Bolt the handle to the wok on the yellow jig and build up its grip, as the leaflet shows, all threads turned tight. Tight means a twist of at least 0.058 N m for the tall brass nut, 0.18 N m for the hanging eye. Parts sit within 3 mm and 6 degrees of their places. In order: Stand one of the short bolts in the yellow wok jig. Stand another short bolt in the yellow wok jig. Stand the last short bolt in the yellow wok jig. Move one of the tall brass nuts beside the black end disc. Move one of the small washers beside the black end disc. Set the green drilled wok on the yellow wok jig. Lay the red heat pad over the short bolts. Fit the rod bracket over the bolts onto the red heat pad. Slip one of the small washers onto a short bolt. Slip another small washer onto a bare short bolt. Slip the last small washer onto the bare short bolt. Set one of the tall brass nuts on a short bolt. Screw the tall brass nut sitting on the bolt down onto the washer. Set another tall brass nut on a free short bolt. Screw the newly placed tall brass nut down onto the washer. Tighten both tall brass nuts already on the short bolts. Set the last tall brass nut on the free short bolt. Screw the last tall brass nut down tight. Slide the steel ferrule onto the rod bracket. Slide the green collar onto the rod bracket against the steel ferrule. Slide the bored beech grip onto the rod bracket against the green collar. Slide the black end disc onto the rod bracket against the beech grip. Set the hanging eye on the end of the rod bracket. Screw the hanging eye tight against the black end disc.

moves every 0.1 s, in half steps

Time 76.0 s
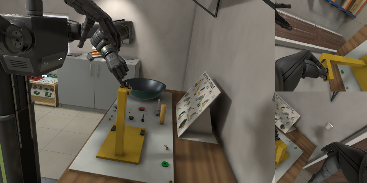C519 R474521390500600500599500485081t513490603i518589604m503590605r489590602l476588586e383486362 L487560440550587501479511597000t512466605i513453606m506464557r492466551l482466547e480517536

L498498504500500500500
hold
L498498501
hold
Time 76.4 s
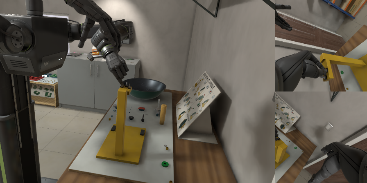C519 R474521390500600500599500485081t513490603i518589604m503590605r489590602l476588586e383486362 L487561441549587500481511598000t512466605i513453606m506464557r492466551l482466547e480517536

hold
hold
hold
hold
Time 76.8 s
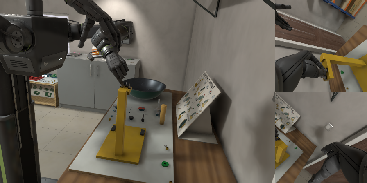C519 R474521390500600500599500485081t513490603i518589604m503590605r489590602l476588586e383486362 L487560441549587500481511598000t512466605i513453606m506464557r492466551l482466547e480517536

L497500502
L497502502
hold
Lt502493498
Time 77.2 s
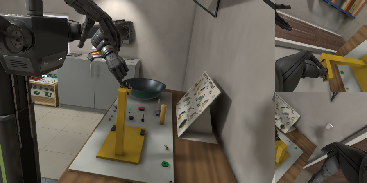C519 R474521390500600500599500485081t513490603i518589604m503590605r489590602l476588586e383486362 L487561441549587500481511598000t512466605i513453606m506464557r492466551l482466547e480517536

hold
hold
Lt501496499i501504499
Lt499500500i500500501
Lt500501500i500499500
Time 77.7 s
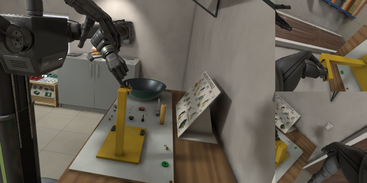C519 R474521390500600500599500485081t513490603i518589604m503590605r489590602l476588586e383486362 L487561441549587500481511598000t512466605i514452606m506464557r492466551l482466547e480517536

Lt500502500i500499500
Lt500502500i499498500
Lt500503500i499497500
Lt500508499i499494499m500500502r500500502l500500501
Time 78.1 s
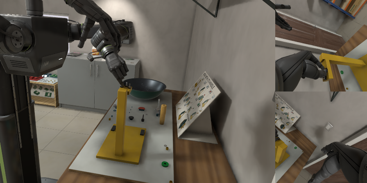C519 R474521390500600500599500485081t513490603i518589604m503590605r489590602l476588586e383486362 L487561441549587500481511598000t512469605i513450606m506464557r492466551l482466547e480517536

Lt501506499i500496499m500501503r500501502l500501502
Li500498499r500501502
Lt500501500m500500502r500500502l500501502
Lm500500502r500500502
hold
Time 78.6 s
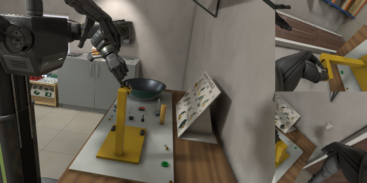C519 R474521390500600500599500485081t513490603i518589604m503590605r489590602l476588586e383486362 L487561441549587500481511598006t512474605i513447605m506464562r492466555l482468549e480517536

Lm500499501r500500501
Ll501500501
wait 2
L499480503t500502500i500498500
L502462506498498501500
L517446518497492509500
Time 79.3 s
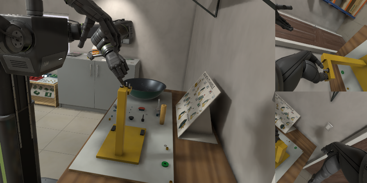C519 R474521390500600500599500485081t513490603i518589604m503590605r489590602l476588586e383486362 L487558441549587500481511597008t512476605i513446605m506463562r492466555l482468550e480516537

L533446536493484519500
L554472548491480526500e492494553
L569506557488476529500
L579546553490478528500
